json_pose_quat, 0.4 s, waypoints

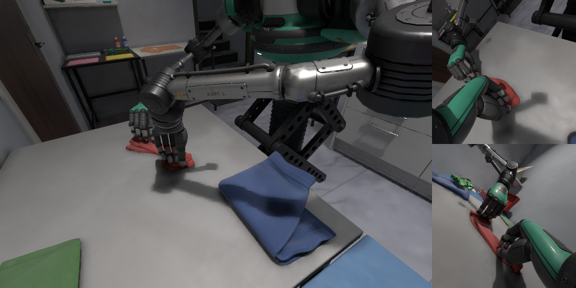R 503 -46 165, 22 54 -81, 30 76 58, 3, tips 15 38 124, 21 57 125, 4 57 125, -13 57 122, -28 59 109. L 457 113 169, 4 17 -99, 16 97 17, 6, tips 15 -36 125, 21 -57 126, 4 -57 126, -13 -58 122, -28 -60 109. Base. Camera 540 515 487, -34 -75 -57, -89 45 -5
{"right": {"position": [0.503, -0.046, 0.165], "rotation": [0.059, 0.180, 0.935, 0.299], "gripper": 0.003, "thumb": [0.015, 0.038, 0.124], "index": [0.021, 0.057, 0.125], "middle": [0.004, 0.057, 0.125], "ring": [-0.013, 0.057, 0.122], "little": [-0.028, 0.059, 0.109]}, "left": {"position": [0.457, 0.113, 0.169], "rotation": [0.014, 0.082, 0.993, 0.084], "gripper": 0.006, "thumb": [0.015, -0.036, 0.125], "index": [0.021, -0.057, 0.126], "middle": [0.004, -0.057, 0.126], "ring": [-0.013, -0.058, 0.122], "little": [-0.028, -0.060, 0.109]}, "base": [0.000, 0.000, 0.000]}

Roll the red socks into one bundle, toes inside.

{"right": {"position": [0.504, -0.047, 0.160], "rotation": [0.059, 0.182, 0.936, 0.295], "gripper": 0.018, "thumb": [0.013, 0.024, 0.127], "index": [0.021, 0.056, 0.126], "middle": [0.004, 0.056, 0.125], "little": [-0.028, 0.060, 0.109]}, "left": {"position": [0.460, 0.128, 0.163], "rotation": [0.011, 0.082, 0.993, 0.090], "thumb": [0.015, -0.036, 0.123], "index": [0.021, -0.056, 0.126], "middle": [0.005, -0.057, 0.126], "ring": [-0.013, -0.057, 0.121]}, "base": [0.000, 0.000, 0.001]}
